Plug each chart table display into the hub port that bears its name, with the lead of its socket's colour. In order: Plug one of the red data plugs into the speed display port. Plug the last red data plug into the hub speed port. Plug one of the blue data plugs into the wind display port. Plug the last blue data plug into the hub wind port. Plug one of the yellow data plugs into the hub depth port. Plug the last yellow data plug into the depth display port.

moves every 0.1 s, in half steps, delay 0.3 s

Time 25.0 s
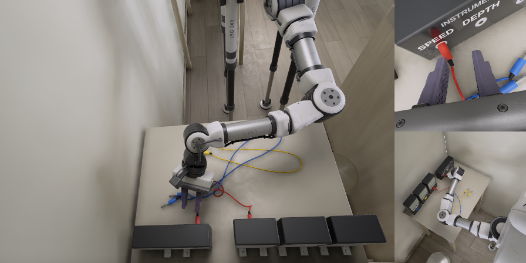C561 R475679282477577440407501536030e576642341

R474514538500558500500
R475520537502546501500
R480524526502530501500
R487522513500514500500
R492514507
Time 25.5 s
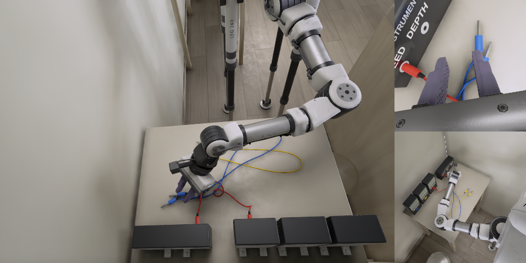C561 R467681293446577465447501585030e585642343

hold
R500500500
hold
hold
hold
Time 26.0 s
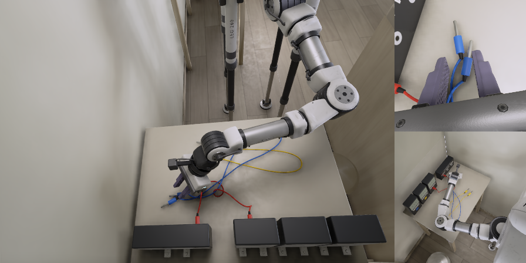C561 R465685296443577471455500589030e584643344

R501500498
hold
R501500498
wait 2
R492508494500502500500
R483516489
R476528486
R470534485
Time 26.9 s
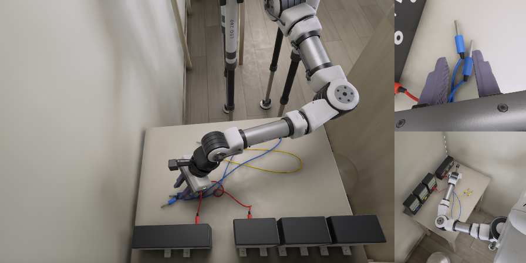C561 R465685296443577471455500589030e584643344

R472538484
R475536487
R484528492
R493518496
R498510499500500500500
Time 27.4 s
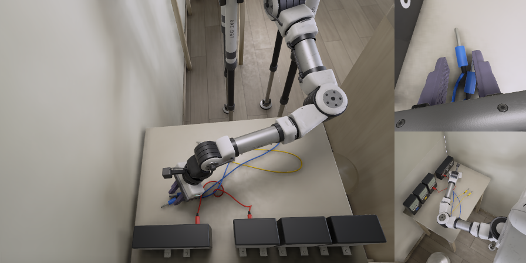C561 R458692292442577472456500590030e577646343

R500510500
hold
R503510499501500498470
hold
hold
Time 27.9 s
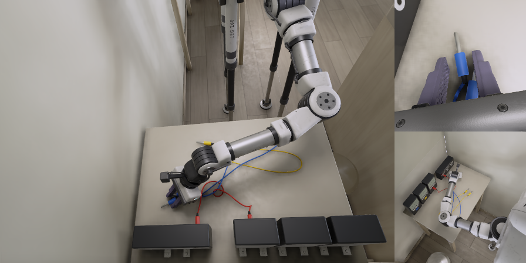C561 R456695291442576472456500590030e574648343

hold
R502510501
hold
hold
hold
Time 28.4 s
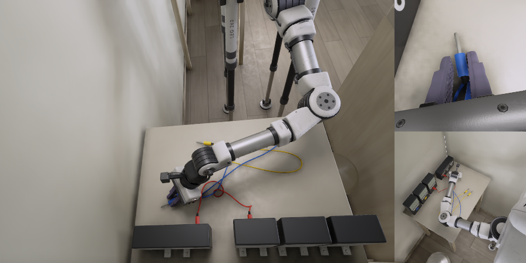C561 R456695291441576472456499590014e574648343

R504492500
R511476501
R529454504498498499500
R555442507500496500500
R583446509500490500500
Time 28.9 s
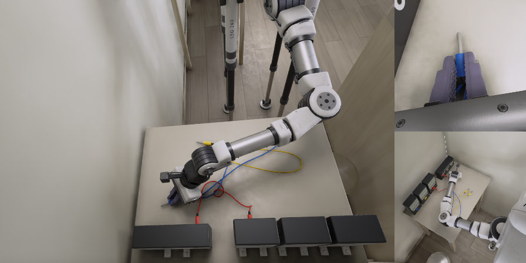C561 R457693291442577472456500590013e575646342

R603456510500484500500
R612470510501476498500
R614476509503470499500
R614484506502464501500
R612488505500458500500
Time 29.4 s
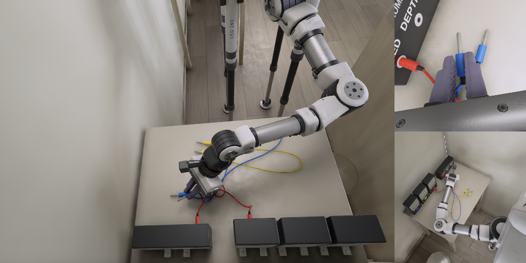C561 R476681293445576466448501585013e590643345

R608490503501454498500
R605492502501452498500
R603496501501450498500
R602498502500450500500
R605498502500452500500
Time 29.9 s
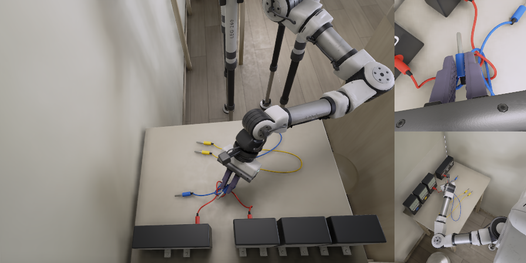C561 R505677294461576449421500561013e611644356

R607500501501452498500
R610502500501456498500
R614502500501460498500e540498545
R618504497501466498500e544496551
R621506492501470498500e542500555
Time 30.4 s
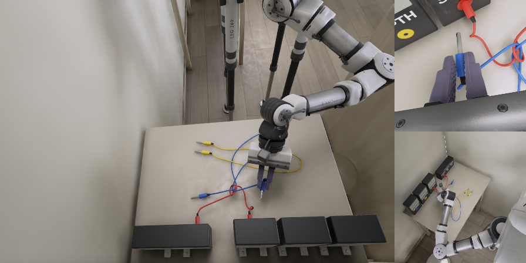C561 R533676294487576437402500520012e622647367

R619512486500478500500e541502561
R614514479500484500500
R593516471
R569516466
R539514468
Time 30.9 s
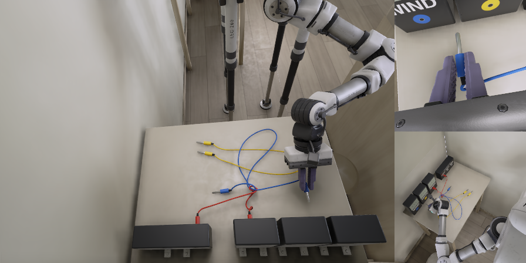C561 R564678291504577436400500493012e633647381

R517510475498498499500
R503504486
R500502496
hold
hold
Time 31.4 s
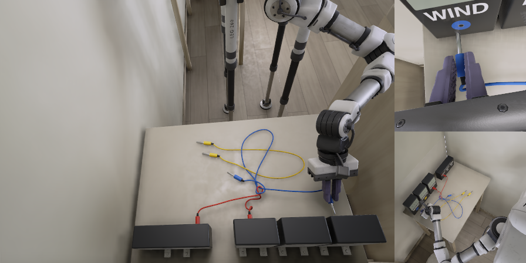C561 R577682284506576436400500490012e636647387

hold
R498506499500506500500
R497512496497512501500
R496518494
R497520492
R499516488
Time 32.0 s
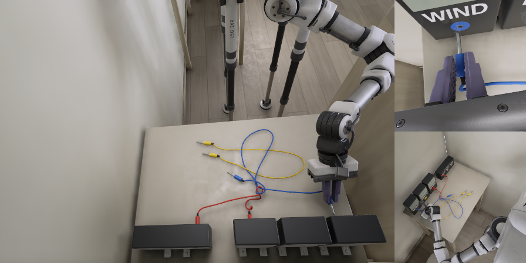C561 R577683283505576435400500493012e636648387

R502508487
R500502487
R499500484
R501500480
R502500479
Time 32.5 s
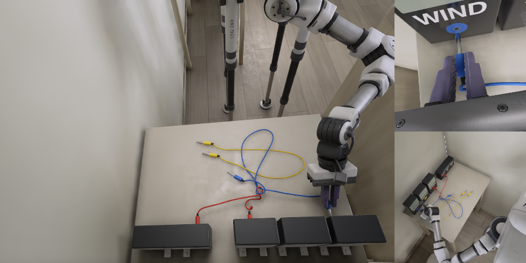C561 R577686281503576435400500496012e635650387

R500500478
R499498475
R501498467
R503500463
R503498463
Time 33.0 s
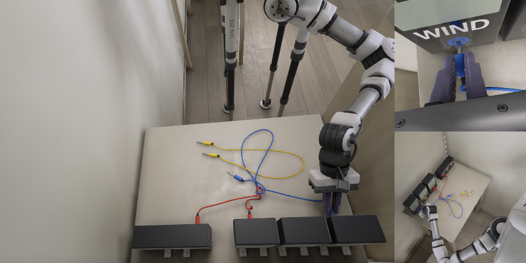C561 R576686276503576435400500496012e633649384

R502498461
R503498463
R501498471
R502498483
R501498489
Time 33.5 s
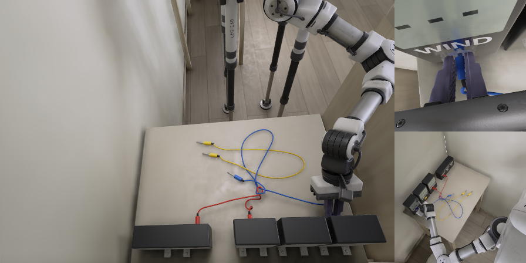C561 R576687272503578438400500496013e631647380

R502498496
R501498503
hold
R501500503
hold
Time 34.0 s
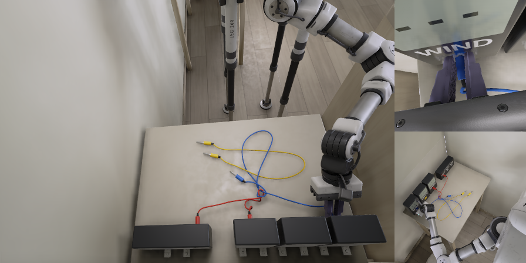C561 R576687272503576436400500496013e632648380

hold
R501498498
R502498492
R502498487
R502498483498498499500
R504498479
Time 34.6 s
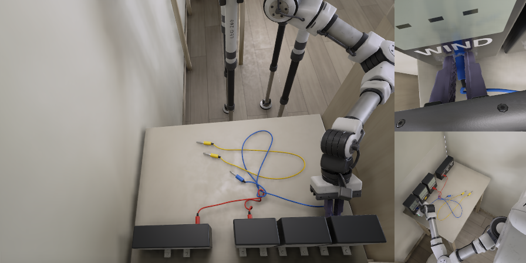C561 R576687272503576435400500496013e632649381

R503498477
R504498475
hold
hold
hold
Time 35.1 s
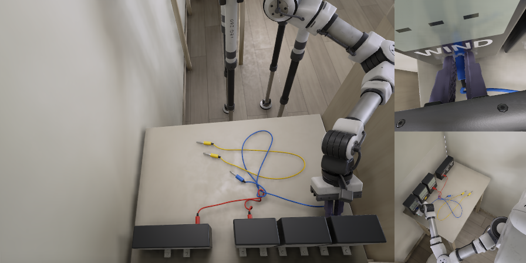C561 R576687272503577437400500495013e631648380

R503498481
R503498490
R503498499
R502498505
R501500507
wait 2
